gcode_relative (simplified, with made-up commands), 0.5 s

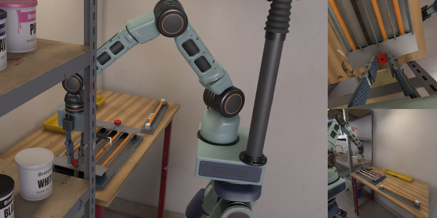R 500 148 68, 0 -1 -100, -97 24 0, 27. Base. Camera 124 1335 795, 7 -92 -39, -99 -11 7

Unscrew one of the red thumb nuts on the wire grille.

G91 G1 X-0.1 Y1.0 Z0.1 A0.5 B0.0 C60.2 S0.0
